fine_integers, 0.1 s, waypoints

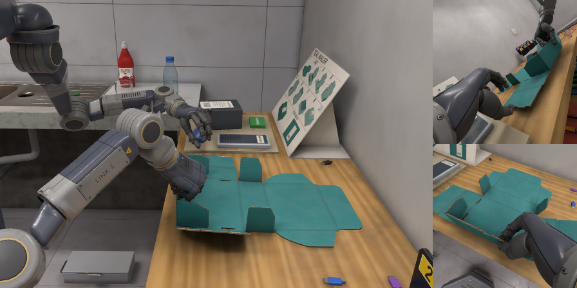R 475 -39 864, -22 42 -88, 98 10 -20, 0, tips 15 35 124, 21 47 124, 6 47 124, -10 43 56, -22 41 51. L 508 269 859, 43 -53 -73, -46 57 -68, 39, tips 15 -21 124, 23 -75 125, 7 -74 125, -10 -40 66, -21 -39 59. Base. Camera 550 -839 1335, 0 92 -40, 100 0 1
47495,-3921,86441,-18309,-19392,-2146,0,1548,3473,12372,2130,4717,12421,634,4730,12375,-995,4269,5569,-2174,4140,5101,50773,26936,85883,-9074,25621,-10063,3899,1526,-2054,12429,2335,-7470,12526,653,-7436,12510,-1000,-4007,6564,-2138,-3895,5906,0,0,0

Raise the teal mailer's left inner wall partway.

47808,-3910,87665,-18374,-19644,-2559,0,1876,6513,10983,1939,3506,11805,448,3561,11694,-1006,4291,5529,-2107,4056,5176,50738,26453,84653,-9304,25727,-9546,3595,1526,-2064,12407,2336,-7402,12513,654,-7367,12497,-1016,-4031,6551,-2141,-3945,5862,-2,-32,1
